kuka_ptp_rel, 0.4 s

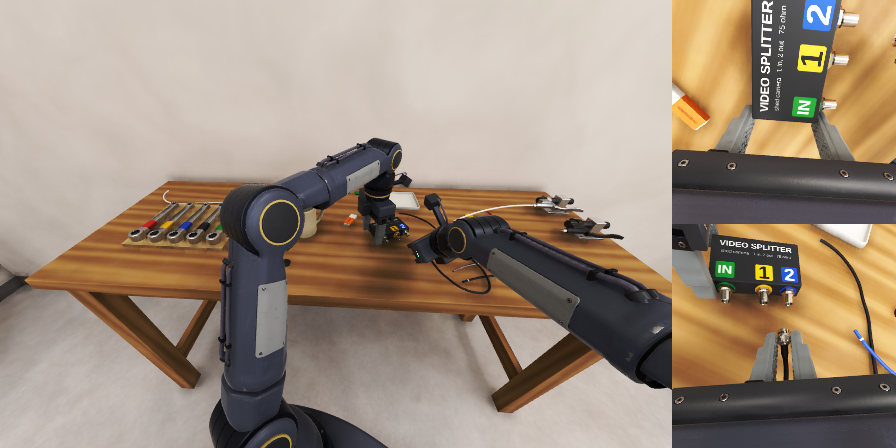R joints -47 26 -15 92 -12 30 -19, 529 68 50, 57 41 -72, 76 -60 26, 13. L joints -16 30 -4 64 -18 91 -27, 529 194 42, 0 0 -100, -63 -78 0, 59. Torso joints 270. Base. Camera 48 43 448, 69 39 -61, 49 -87 0

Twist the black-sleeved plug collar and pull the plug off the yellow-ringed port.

R: PTP_REL {A1 6.16, A2 2.22, A3 4.06, A4 -1.86, A5 7.04, A6 4.25, A7 -3.40}
R: GRIP(0.2)
L: PTP_REL {A1 0.59, A2 0.17, A3 -0.08, A4 3.50, A5 -0.13, A6 -3.50, A7 0.03}
L: GRIP(49.6)
